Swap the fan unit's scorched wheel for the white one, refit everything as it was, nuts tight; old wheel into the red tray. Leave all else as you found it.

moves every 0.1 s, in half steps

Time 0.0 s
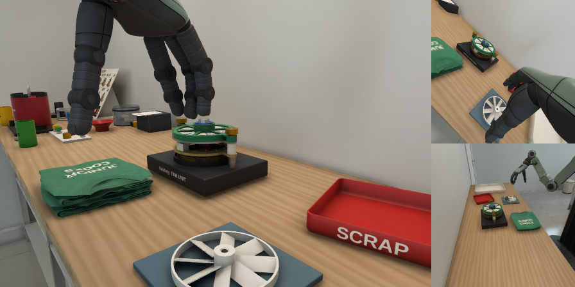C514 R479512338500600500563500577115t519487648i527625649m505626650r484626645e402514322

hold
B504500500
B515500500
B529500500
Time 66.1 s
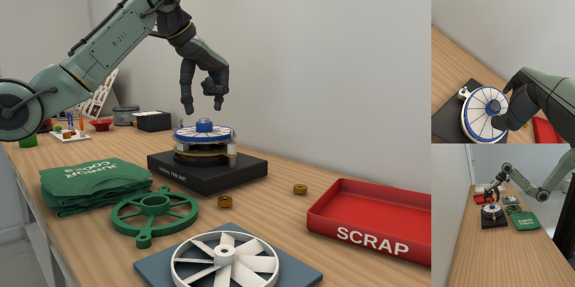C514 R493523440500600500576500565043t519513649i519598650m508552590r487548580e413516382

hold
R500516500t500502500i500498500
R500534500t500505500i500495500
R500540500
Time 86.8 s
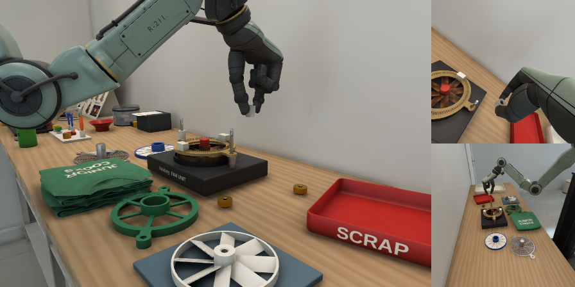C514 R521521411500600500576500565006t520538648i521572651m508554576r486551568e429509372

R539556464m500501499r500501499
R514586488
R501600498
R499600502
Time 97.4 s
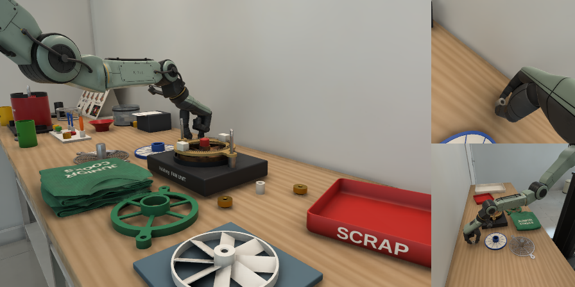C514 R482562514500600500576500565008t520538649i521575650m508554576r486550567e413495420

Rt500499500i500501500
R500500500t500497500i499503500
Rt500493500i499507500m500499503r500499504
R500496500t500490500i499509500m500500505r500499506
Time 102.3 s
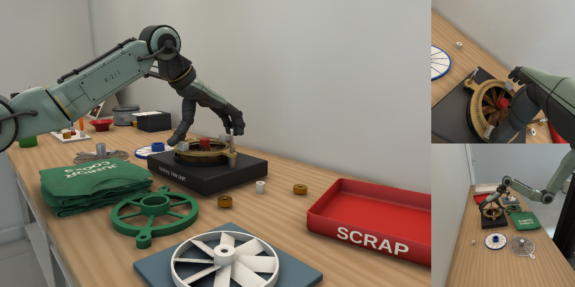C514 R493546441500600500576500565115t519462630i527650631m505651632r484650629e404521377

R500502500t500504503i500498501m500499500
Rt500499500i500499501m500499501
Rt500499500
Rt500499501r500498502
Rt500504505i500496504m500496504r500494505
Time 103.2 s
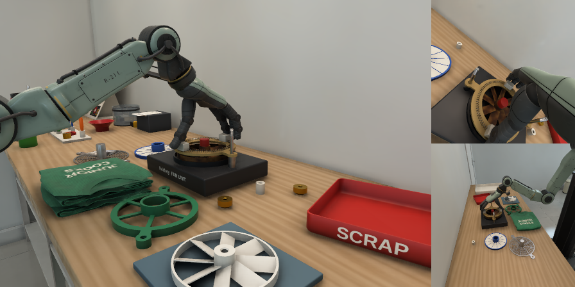C514 R493546440500600500576500565115t519469638i527641640m505640641r484638638e404521377

Rt500497497i500498500m500500499r500497502
Rt500507503i500497500m500502497
Rt500514508i500493502m500498498
Rt500513506i500490503
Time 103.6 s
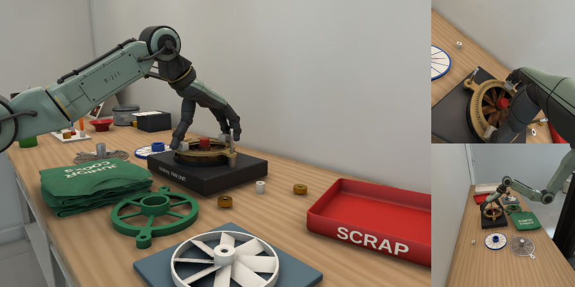C514 R493546441500600500576500565115t520470639i527639640m505639641r484635641e404522377

Rt500510504i500484507m500491504
Rt499512504i500483507m500490504r500496502
R500498500i500482507
R500488500r500496502
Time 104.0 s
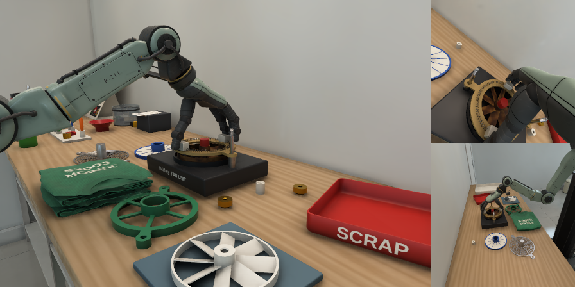C514 R493546440500600500576500565115t520473640i527638641m505638643r484632642e404521377

R500474500i499483506
R499456502
R499440502t498510503i499484506
R499420502
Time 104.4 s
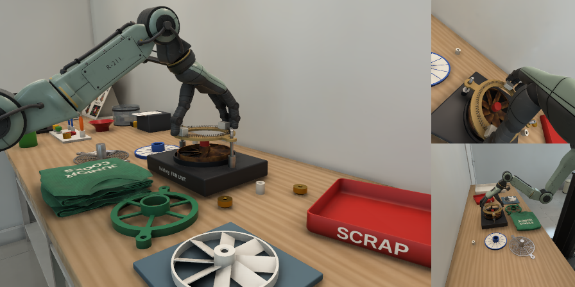C514 R493535441500600500576500565115t520474640i527639641m505638643r484631643e407520379

R497408508t498508503i500481507
R485426539
R470456573
R460480593
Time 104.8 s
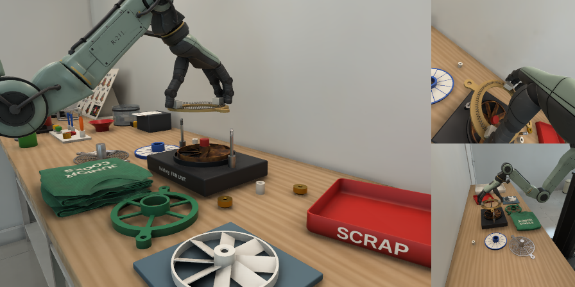C514 R488522451500600500576500564115t520473640i528639642m505638643r484631643e412516386

R456492601t498508502
R453498601
R455498599
R458498599
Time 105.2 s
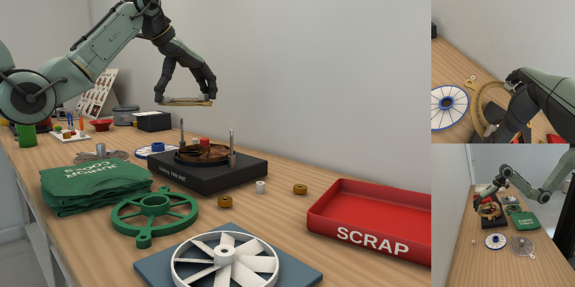C514 R477521474500600499576500564115t521474640i528639641m505638643r484631643e409513397

R458498599
R456498601
R455498599
R456498598
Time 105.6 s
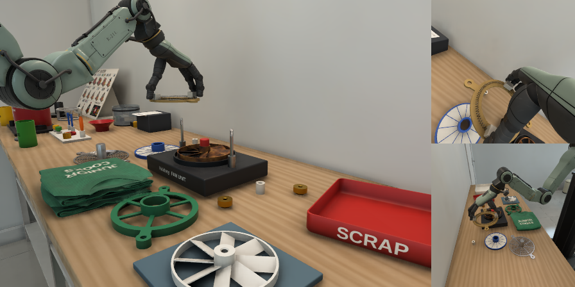C514 R467521496500600499576500564115t521474640i528639641m505638643r484631643e406507409

R456498598t497507502i499480507m501490503
R458498599
R458500599
R458504599
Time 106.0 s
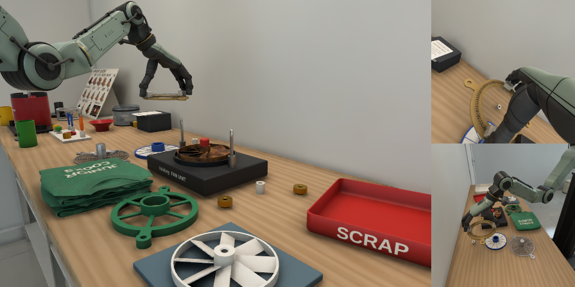C514 R457522518500600499576500564115t520474640i528639642m506638643r484631643e403499422

R458516595
R466544578
R475574557
R488594531
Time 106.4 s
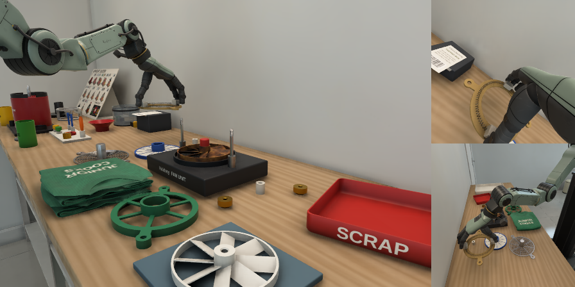C514 R449534534500600499576501565115t520474640i528639642m506638643r484631643e399491432

R497602510
R500604500
R502596497
R502576497
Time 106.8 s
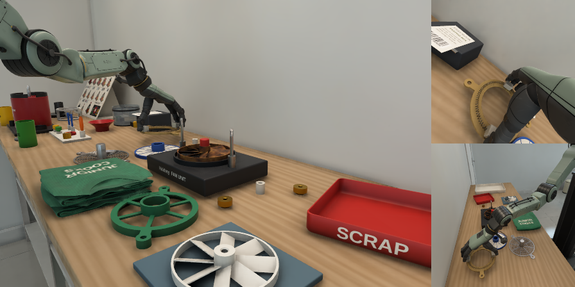C514 R448556534500600499576500565115t520474640i528639642m506638643r484631643e398492431

R502554497
R504536498
R504524498
R502510497
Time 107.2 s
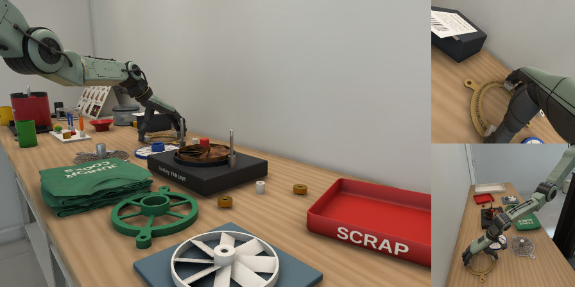C514 R449563535501600500576499565115t520474640i528639642m506638643r484631643e398491432

hold
hold
hold
R500506500t500505502i499484506m500492502
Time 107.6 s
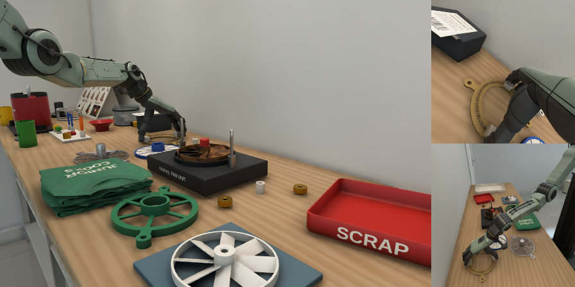C514 R449563534501600501576499565115t520474640i528639642m506638643r484631643e398491432

Rt499502501i500495502m500497501
Rt499500500i500501500m500501500
R500502500t499500499m500501499r500501499
Rt498499499i500500499r500502499
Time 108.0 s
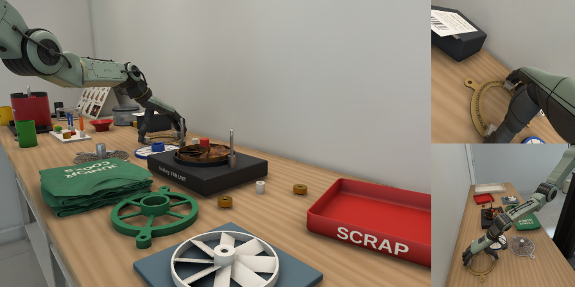C514 R449563534501600501576499565115t520473640i528642640m506641642r484631642e398491432

R500496500t498499499m500500499
R500482500t497497498i500501498m500502498r500504498
R500468500t496493496i500506495m500506494r500509494
R501456498t501491493i500508493m500509492r500515488
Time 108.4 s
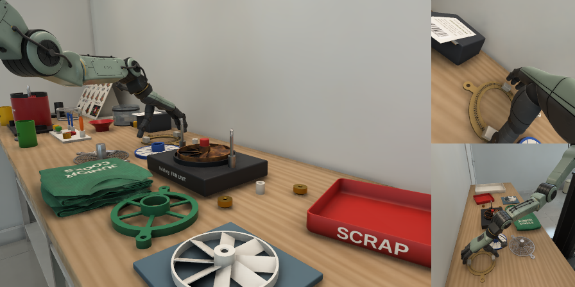C514 R449559534501600500576499565115t517467636i528645637m506644638r484638638e398492431

R501454498t502492492i499508493m499509492r500511491
R500472500t503497495i499504496m499505495r500510492
Rt501500498
Rr500504497
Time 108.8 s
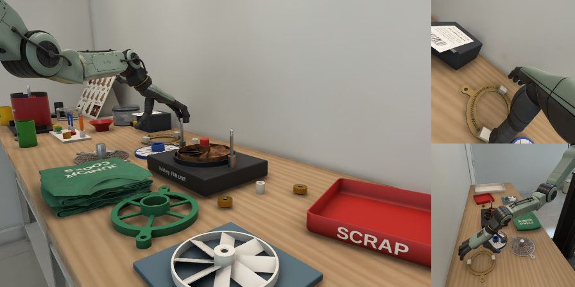C514 R449554534500600500576500565115t520461630i527651631m505651632r484650628e398492431

hold
hold
Rt500502502i501497503m500498501r500498501
Rt501509509i502489510m501493507r499476508
Rt501516514i503482515m502484513r500424499
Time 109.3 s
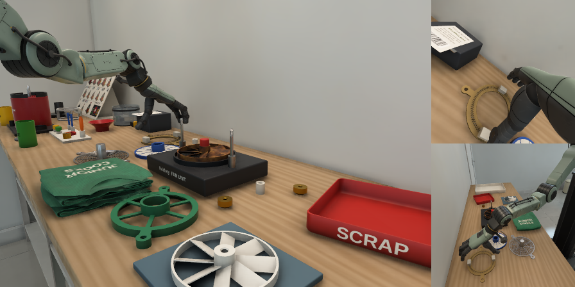C514 R449554534500600500576500565115t520467636i528645638m506647636r483635633e398492431

Rt501520514i503481513m503479515r501409470
Rt500517509i502484508m502482511r503430445
Rt499510504
Rr502493478
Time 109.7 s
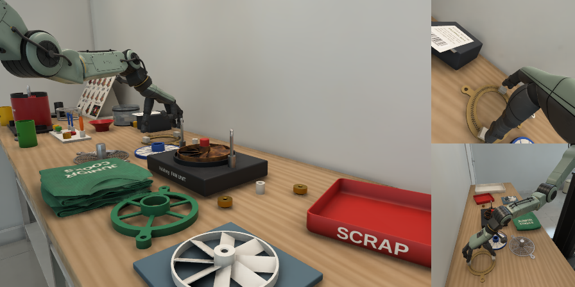C514 R449554534500600500576500565115t520486647i531622650m508627650r486549583e398492431

Rr501499494
R500496500t500502500i500500499m500498500
R500476500t500505501i500497499m500494500r500500499
R500450500t500508501i500495499m500491500
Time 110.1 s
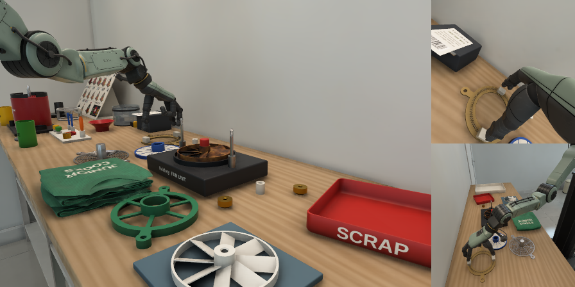C514 R449551534500600500576500565113t520489648i530619651m508624650r487549580e398492431

R501422498t500510501i500492499m500490500
R501404496t500511500i500491499m500490500
R508400483t499510500i500490500m500489500
R516408467t499510500i500490500m500489500
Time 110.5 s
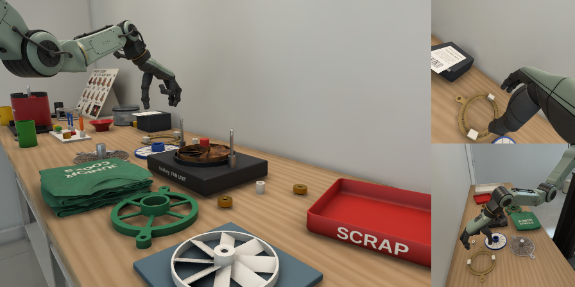C514 R450532533501600501576499565088t520502649i530608650m508611650r487548580e399492431

R527432440t500510500i500490500m500489500
R537458417t500511500i500490500m500489500
R542480405t500510500i500489500m500489500
R544494402t500510500i500489500m500489500
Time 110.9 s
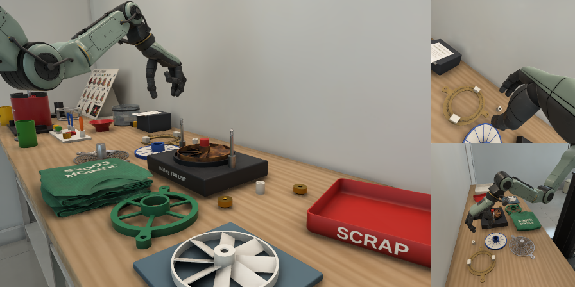C514 R459521514501600501576499565058t519516649i530593650m508595650r487548580e402499423

R544502402t500510500i500489500m500489500
R544502402t500509500i500495500m500494500
R544502399t500508500i500496500m500495500
R544502399t500503500m500496500
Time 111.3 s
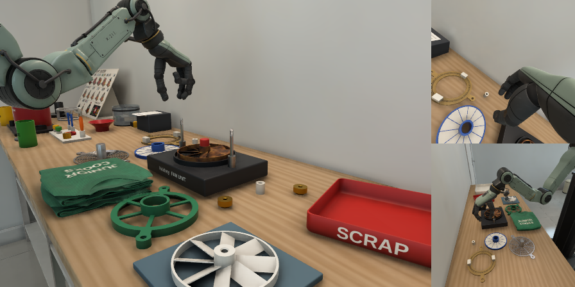C514 R469521492501600501576499565039t519527649i530585650m508585650r487548580e406507410

R545502401t500499500i501500500m501500500
R544500402t500504499i500497499m500498499r500500499
R544500402t500501500i500499500m500499500r500499500
R544500402499500502500t500504500i500498500m500498500r500500499
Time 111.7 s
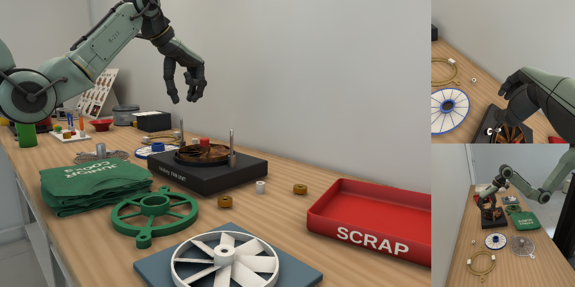C514 R479521471500600501576499565035t519529648i531583650m508583649r487548579e409512398

R542502401t501510498i499495499m500495499r500500497
R541502403t500501500i500501500m500500501r500500501
R543502404t500497500
R542504408m500503501r500500502
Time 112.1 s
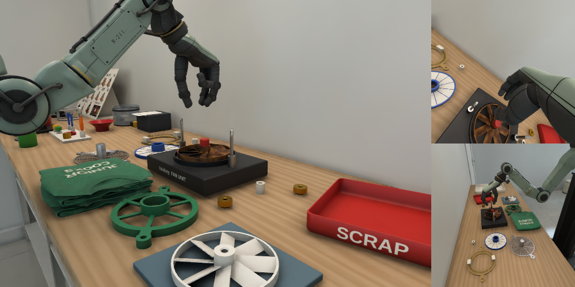C514 R489521449500600501576500565033t519530648i531583650m508583650r487548580e412515388

R531532428
R520558452
R510558477
R504542495
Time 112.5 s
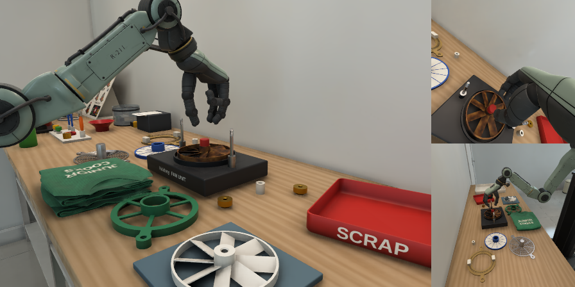C514 R493532440500600500576500565036t519529648i531583650m508584650r487548580e410518380

R500522500
R500506500
R500500500
hold
R500502500
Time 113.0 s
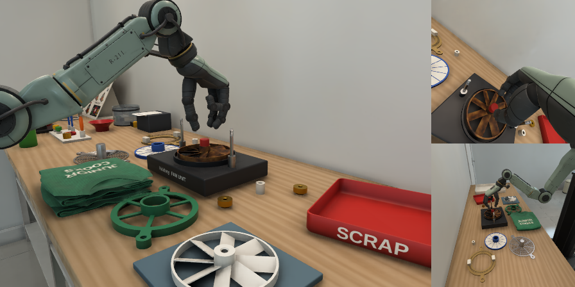C514 R493534440500600500576500565036t519529648i531583650m508584650r487548580e409519380

R500516500
R500532500
R498538499
R498536499
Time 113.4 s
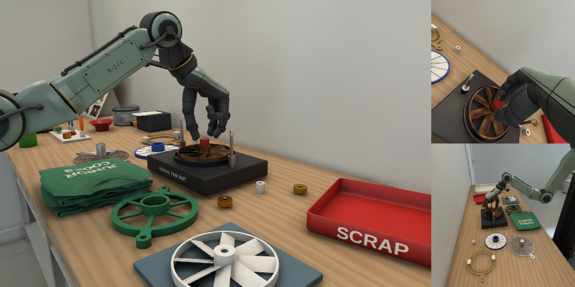C514 R493540440500600500576500565036t519529648i531583650m508584650r487548580e407520378

R500528500
R500520500
R500510500
hold
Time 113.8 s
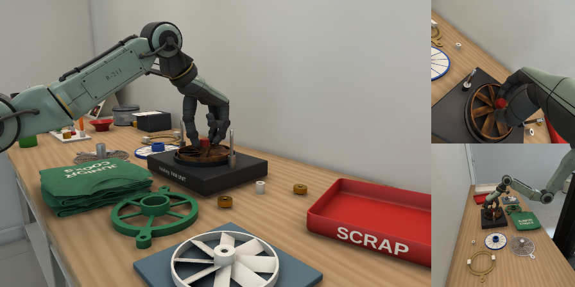C514 R493544440500600500576500565036t519529648i531583650m508584650r487548580e405521377

hold
Rt500501500i500499500m500498499
Rt500504500i500496500m500494499
Rt500508500i500492500m500491500
Rt500510500i500490500m500489500
Rt500510500i500489500m500490500
